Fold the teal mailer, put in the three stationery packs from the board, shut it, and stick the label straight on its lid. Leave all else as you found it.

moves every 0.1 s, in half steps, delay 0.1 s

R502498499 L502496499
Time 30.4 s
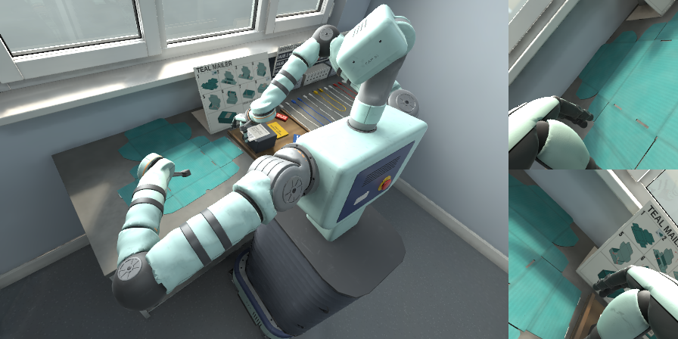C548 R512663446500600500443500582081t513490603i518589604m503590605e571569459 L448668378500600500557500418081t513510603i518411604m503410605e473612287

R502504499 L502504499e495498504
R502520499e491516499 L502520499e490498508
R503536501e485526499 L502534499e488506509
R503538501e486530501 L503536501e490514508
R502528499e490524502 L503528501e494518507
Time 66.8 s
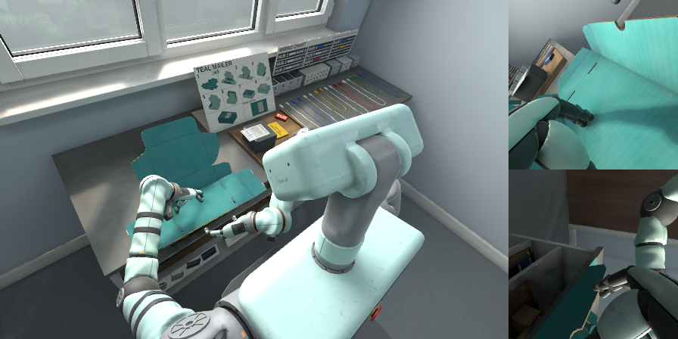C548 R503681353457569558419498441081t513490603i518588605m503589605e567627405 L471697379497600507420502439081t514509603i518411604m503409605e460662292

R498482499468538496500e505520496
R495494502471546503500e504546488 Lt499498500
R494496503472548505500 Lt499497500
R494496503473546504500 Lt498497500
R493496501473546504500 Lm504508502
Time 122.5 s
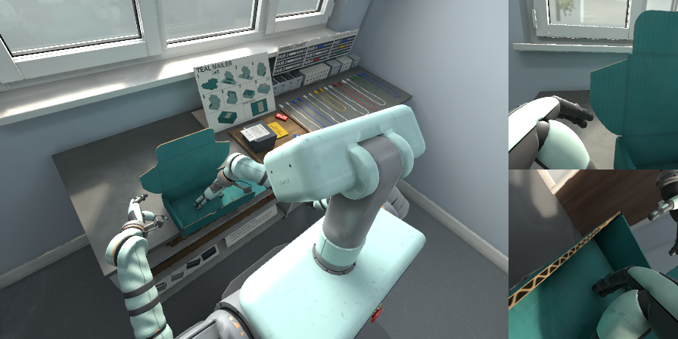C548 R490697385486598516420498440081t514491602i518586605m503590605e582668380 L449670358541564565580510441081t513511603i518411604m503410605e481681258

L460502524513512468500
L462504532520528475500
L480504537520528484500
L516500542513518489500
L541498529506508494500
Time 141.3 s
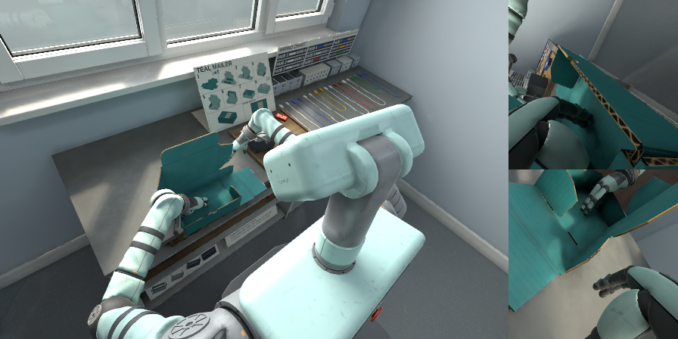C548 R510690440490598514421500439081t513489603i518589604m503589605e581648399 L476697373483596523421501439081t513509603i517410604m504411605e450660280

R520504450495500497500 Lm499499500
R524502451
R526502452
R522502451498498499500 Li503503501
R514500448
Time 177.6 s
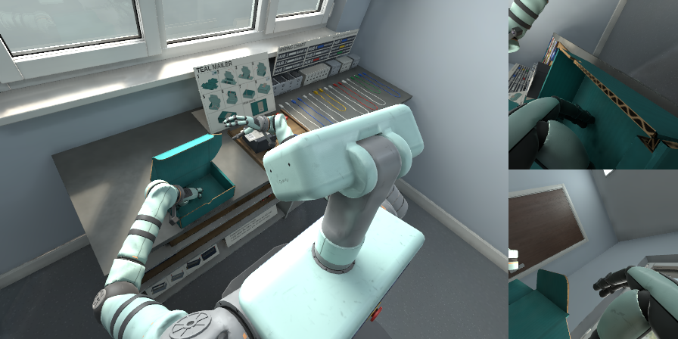C548 R503647428413541472466410474081t512490603i518589604m503589605e585661389 L470697382484596523423502437081t513508602i517416605m503411605e451657287

R500524500459516480500
R498524499457516479500
R498524499457516479500
R500524500459516480500
R500524500459516478500
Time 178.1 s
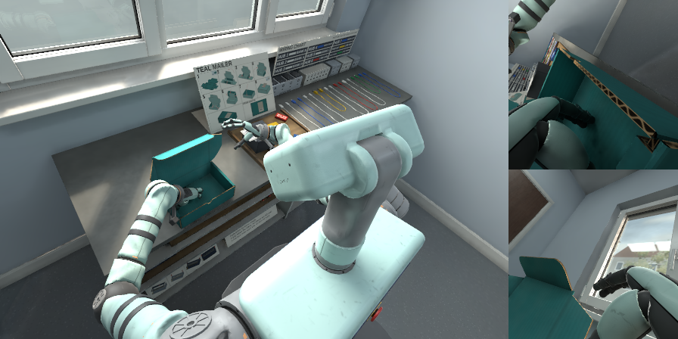C548 R503654428417546467447417518081t512490603i518589604m503589605e592666383 L470697382484596523423502436081t513508602i517416605m503411605e451657287

R500524500459514478500
R500524500459514480500
R500524500457516479500
R500526500458516477500e537482515
R497524501459516478500e534474521
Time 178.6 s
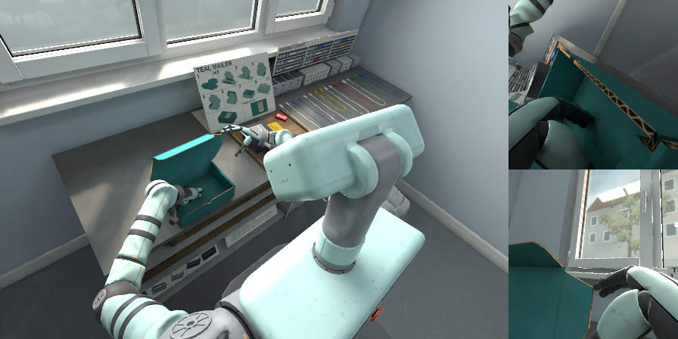C548 R503661428421547461438440552081t512490603i518589604m503589605e602666383 L470697382484596523423502436081t513508602i517416605m503411605e451657287

R497524501459516480500
R500524500457516479500 Li504510502
R498524499458516477500
R493522496461512479500
R473516479470504488500
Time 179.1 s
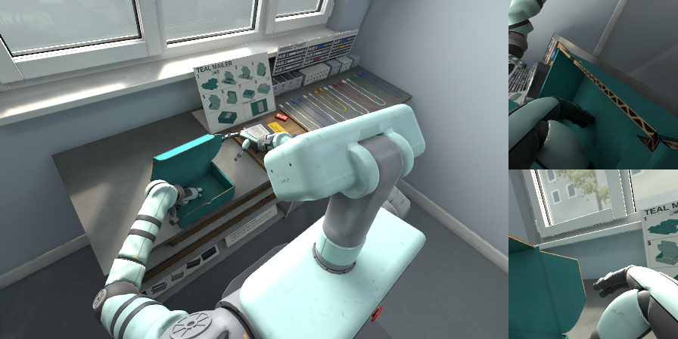C548 R503668428424546453440480578081t512490603i518589604m503589605e610658389 L470697382484596523423502436081t513508602i518416606m503411605e451657287

R455510460481496497500
R472502455491498500500
R501496455497506501500
R517496455500514500500
R516498449500520500500
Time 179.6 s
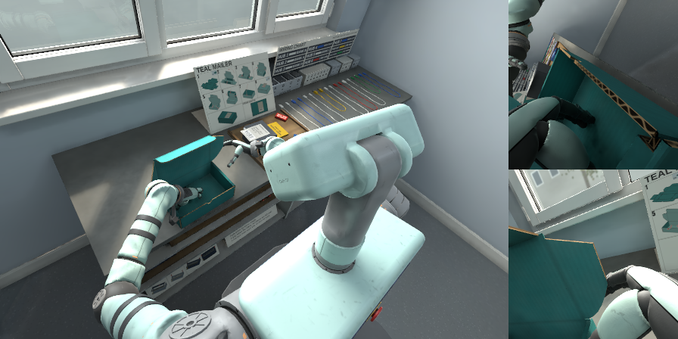C548 R498671419425541448443500582081t512490603i517590604m503589605e610657390 L470697382484596523423502436081t514508602i518416606m503411605e451657287

R503496447500522500500
R492496448502524501500i501498501
R483498452502524501500 Li503510502
R473498456500524500500i502496502m501498501
R466498461500524500500i502494502
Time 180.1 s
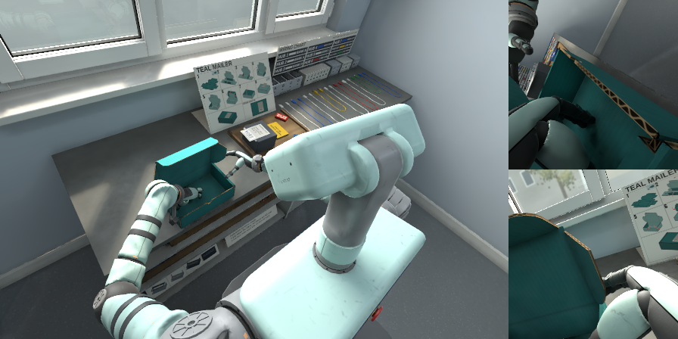C548 R498671406416541465462500593081t512490603i517593603m503591605e611670373 L471697382484596523423503436081t514508602i518416606m503411605e451657287

R466498470500520500500m501498501
R489498492500502500500i503493502
R516498513500486500500i503493502
R528500529500478500500i502494502m500501500
R527500535500476500500i501495502
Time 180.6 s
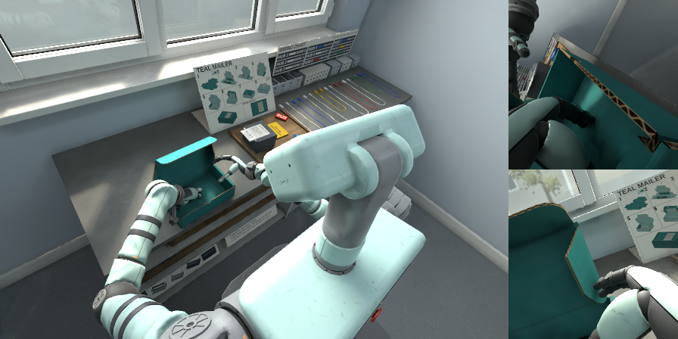C548 R495671402413541473470501596081t512490603i518589604m504589606e605676364 L470697382484596523423502436081t514507602i518416606m503411605e451657288

R519500540500476500500i500495501 Li503510502
R512498541501478498500
R507496529i499499500
R503498511500496500500i499505499 Li503509502
hold
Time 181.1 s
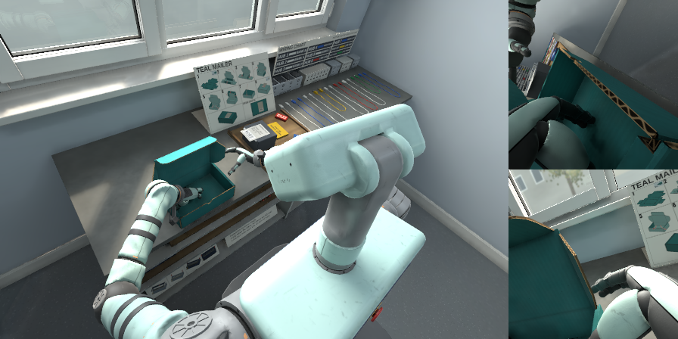C548 R500671411419541457453500588081t512490603i519582605m504590606e615661384 L470697382484596523423502436081t514507602i518416606m503411605e451657287

Ri499505499
Li503509501
R498498499 Li503508501
hold
hold
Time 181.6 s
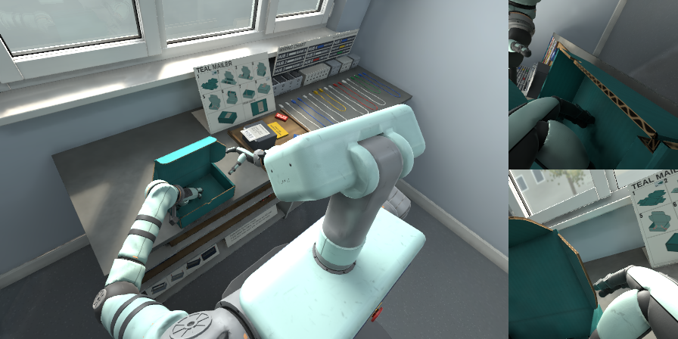C548 R500671412420541457453500588081t512490603i518589604m504590606e615660385 L470697382484596523423502437081t513507602i517416605m503411605e451657287

Li503509502
Li503510502
hold
hold
hold
hold
hold
hold
hold
hold
hold
hold
hold
hold
hold
hold
hold
hold
hold
hold
hold
hold
hold
hold
hold
hold
hold
hold
hold
hold
Li504510502
hold
hold
hold
hold
hold
hold
hold
hold
hold
hold
hold
Li503510502
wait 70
R544486512512494482500 L499496497
R581474523525486466500 L503470495497500505500
R572476523530474473500 L523430478508496511500t500501501e485492485
R549484519531462485500 L542402459515492515500t498503502i499493499e482496470
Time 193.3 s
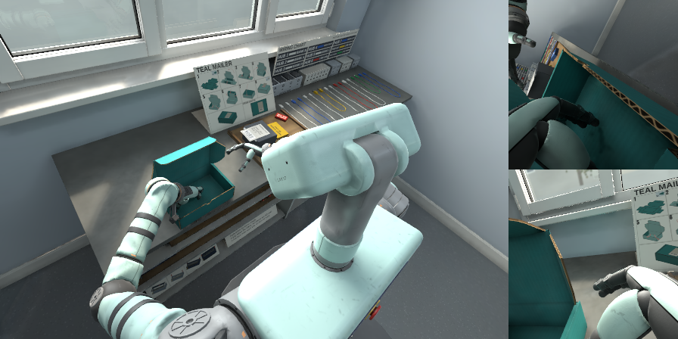C548 R511669415430558457446497584081t512490603i518589604m504590606e623651389 L471692382482596523423500436076t516506602i520425607m503411605e449656287

R535488519531456489500 L536404446510494510500t497503501i498487497
R528488520532456492500 L516418441502498501500t498502500i497487497
R525490518531454494500 L493438419494500494500t499502500
R525492516531454494500 L477454395490498493500
R526490514531454494500 L462468384491492491500
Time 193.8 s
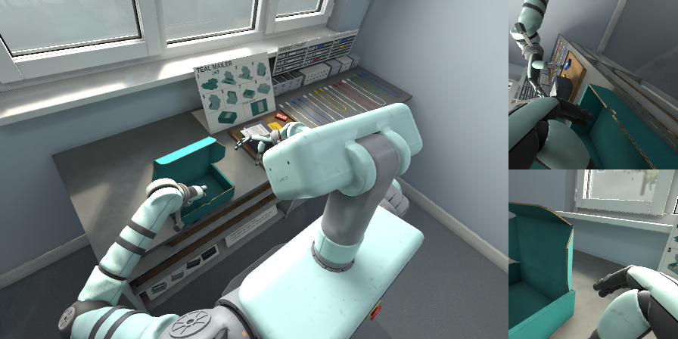C548 R520667420453574453419484556081t512490603i518589604m504590606e626638396 L476672367477593527426500433081t513510603i518411604m503411605e441651277

R527490512531454494500 L451476383490484488500e470468382
R527492512532456492500 L443482386490476485500e483466375
R526494514532456492500 L438486387491470486500e493456369
R526494514532456492500 L437488389491470486500e504444366
R528492515532456492500 L435488388491470486500e516432368
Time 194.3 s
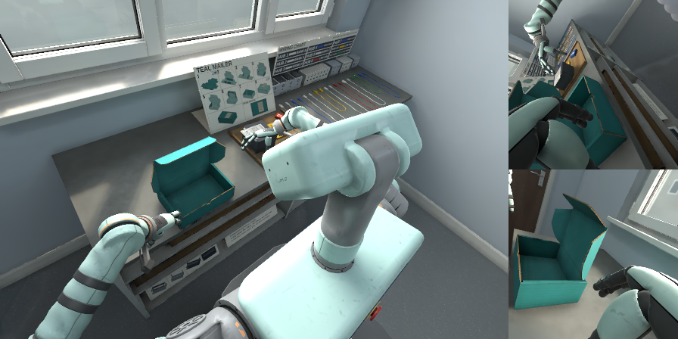C548 R529666426478591464402479506081t512490603i518589604m504590606e621636399 L461665333484597516441503419081t513511603i518411604m503411605e434641244

R528492515530454491500 L435488388490470488500e530426373
R529494513529454493500 L437488389490470488500e544432383
R529492513531456494500 L436488391491468486500e558450395
R529494513530458491500 L436488391491468486500e566472411
R526494511527460492500 L438488392490470488500e566488428
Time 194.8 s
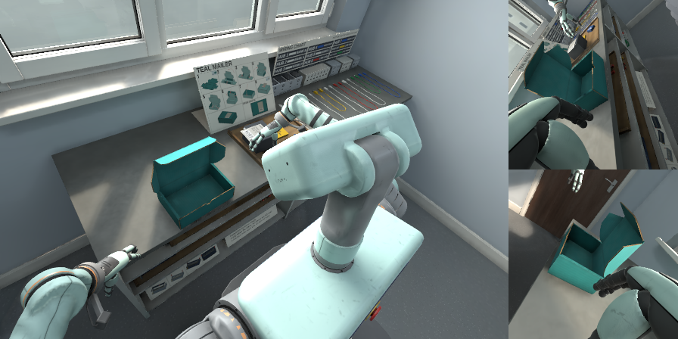C548 R537665431495599487409490460081t512490603i518589604m504590606e616631403 L444662303494600505467503406081t513511603i518411604m503411605e445624210

R522494510523466494500 L444488402491474491500e557492444
R513496505514482496500 L467492439494484494500e531494471
hold
R502500501500500500500 L497498496
hold
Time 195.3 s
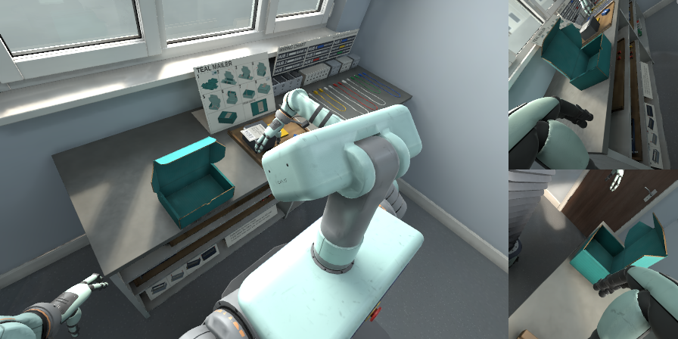C548 R541664433501600500419501442081t512490603i518589604m504590606e615628405 L435661286500600501482501402081t513511603i518411604m503411605e457623197

hold
hold
hold
L503498499
R504496497 L504498497
hold
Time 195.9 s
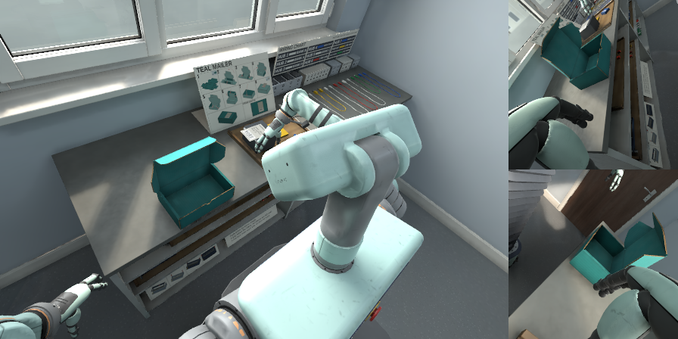C548 R541664433500600500418500442081t512490603i518589604m504590606e615629405 L435661286500600500482500402081t513511603i518411604m503411605e457623197

hold
hold
hold
B503493500
B507482500
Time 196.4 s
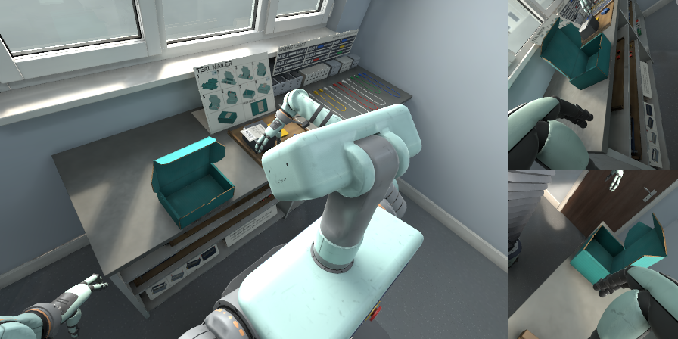C548 R542664433501600500418500442081t512490603i518589604m504590606e615628405 L435661286500600500482500402081t513511603i518411604m503411605e458623197

B511470500
B515460500
B519451500
B521446500
B522443500
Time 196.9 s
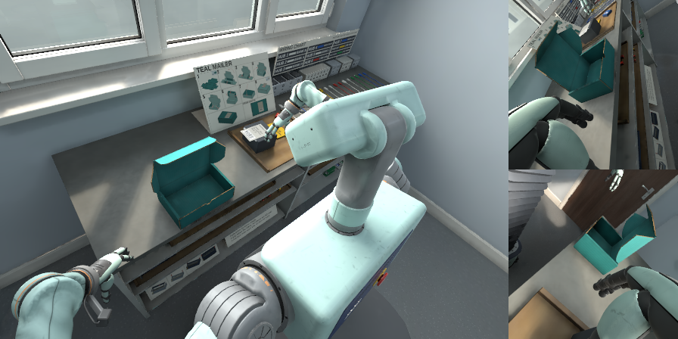C548 R553664453500600500418500442081t512490603i518589604m504590606e624629421 L446661306500600500482500402081t513511603i518411604m503411605e467623214

B522443500
B521447500
L501496498 B519453500
B515460500
B511470500
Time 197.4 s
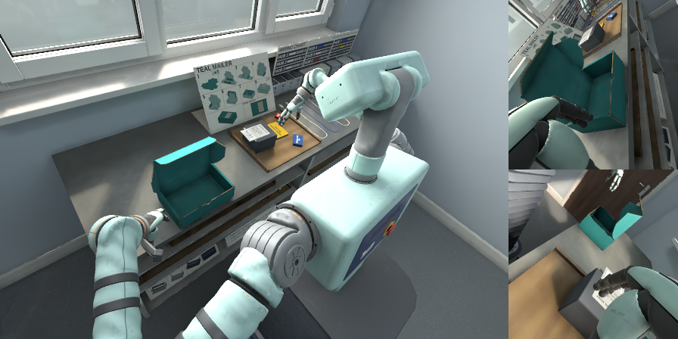C548 R568664481500600500418500442081t512490603i518589604m504590606e640628449 L462661333500600500482500402081t513511603i518411604m503411605e482623242

B507482500
hold
hold
hold
hold
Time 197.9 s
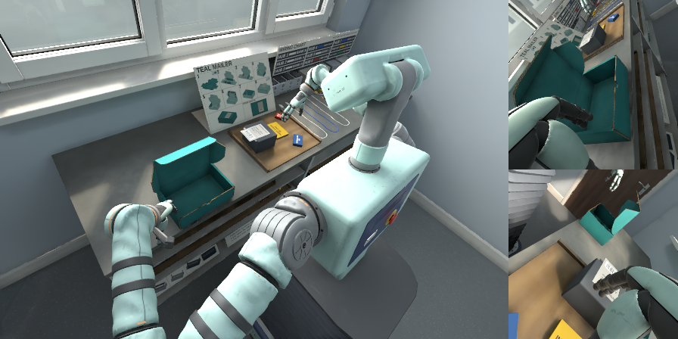C548 R571664486501600500418500442081t512490603i518589604m504590606e645628458 L465661338500600500482500402081t513511603i518411604m503411605e487623250

hold
hold
hold
hold
R478520520
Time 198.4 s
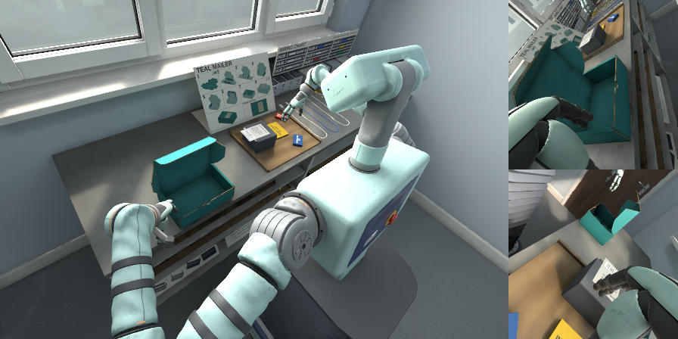C548 R571664486500600500418500442081t512490603i518589604m504590606e645628457 L465661339500600500482500402081t513511603i518411604m503411605e487623250

R458546545
R451558553
R456562549
R473570529
R491574509
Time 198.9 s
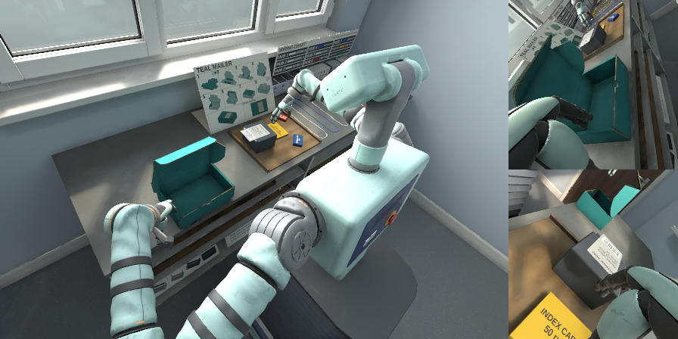C548 R560678497500600499419500442081t512490603i518589604m504590606e627634459 L464661339500600500482500402081t513511603i518411604m503411605e487623250

R500560500
R501542498
R500532500502500501500
R500524500
R503512499
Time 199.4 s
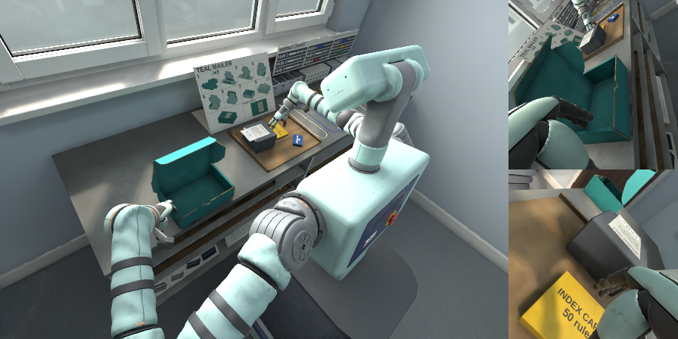C548 R560693498500600500419500442081t512490603i518589604m504590606e621640457 L465661339500600500482500402081t513511603i518411604m503411605e487623250

hold
hold
hold
Rt500507502i500498501m500497500
Rt500510501i500495501m500495499
Rm500495500
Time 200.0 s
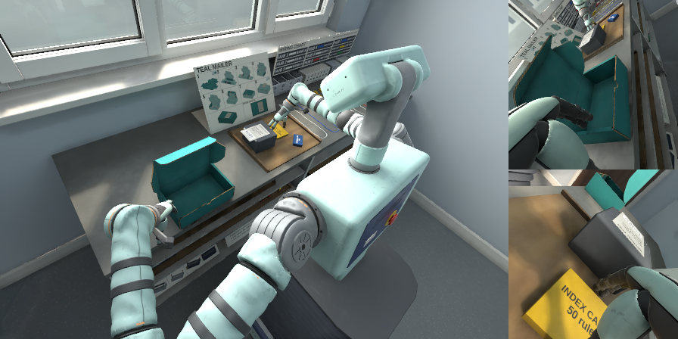C548 R560694498500600500419500442081t512490603i518589604m504590606e620640457 L465661339500600500482500402081t513511603i518411604m503411605e487623250

Ri500494500m500495500
Rt500497500i500495500m500495500
Ri501500500m500495500
Ri500502500m500495500
Rm500499500
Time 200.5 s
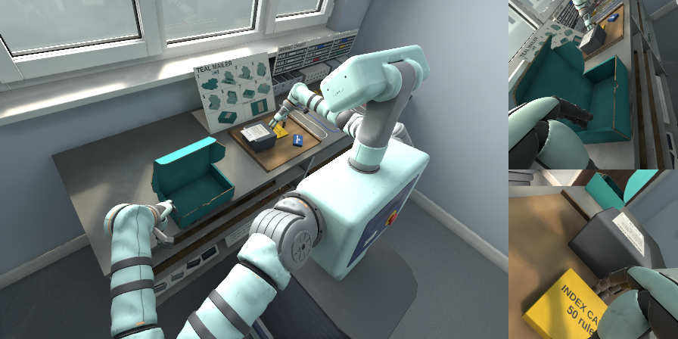C548 R560694498500600500419500442074t513495604i518582605m504582605e620641457 L465661339500600500482500402081t513511603i518411604m503411605e487623250

Rt500506501i500495501
Rt500511501i500491501m500498500
R501492498t500514501i500490501m500497500
R501458498t500511501m500495500
R501420498t500511501i500492501m500494500
